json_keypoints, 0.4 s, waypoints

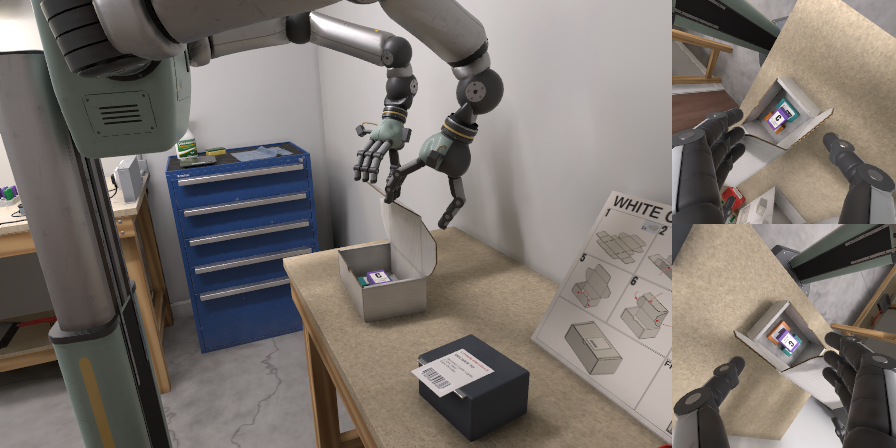R 545 -128 1100, -39 23 -89, -72 53 45, 92, tips 0 -55 145, 23 54 147, 0 54 147, -23 54 147. L 534 117 1098, -36 -26 -90, 68 58 -44, 91, tips 0 55 145, 23 -54 147, 0 -53 147, -23 -54 147. Base. Camera 252 -929 1367, 15 93 -33, 98 -19 -7
{"right": {"points": [592.1, -155.6, 1206.9, 585.3, -157.1, 1074.7, 505.3, -98.0, 1125.3], "thumb": [0.0, -55.4, 145.3], "index": [23.0, 53.9, 147.0], "middle": [0.0, 53.9, 147.1], "ring": [-23.0, 53.6, 147.1]}, "left": {"points": [577.6, 148.0, 1205.1, 571.6, 149.5, 1073.1, 496.3, 84.7, 1122.3], "thumb": [0.0, 55.1, 145.0], "index": [23.0, -53.7, 146.6], "middle": [0.0, -53.4, 146.5], "ring": [-23.0, -53.7, 146.9]}, "base": [0.0, 0.0, 0.000]}

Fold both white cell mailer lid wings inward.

{"right": {"points": [569.6, -151.7, 1156.7, 575.5, -159.9, 1024.6, 492.8, -95.9, 1064.4], "thumb": [0.0, -56.0, 145.2], "index": [23.0, 54.2, 147.0], "middle": [0.0, 54.2, 147.1], "ring": [-23.0, 53.9, 147.1]}, "left": {"points": [555.8, 141.1, 1155.3, 561.8, 150.2, 1023.5, 484.4, 80.0, 1062.2], "thumb": [0.0, 56.3, 144.8], "index": [23.0, -53.7, 146.5], "middle": [0.0, -53.5, 146.4], "ring": [-23.0, -53.8, 146.9]}, "base": [0.1, 0.1, 0.000]}
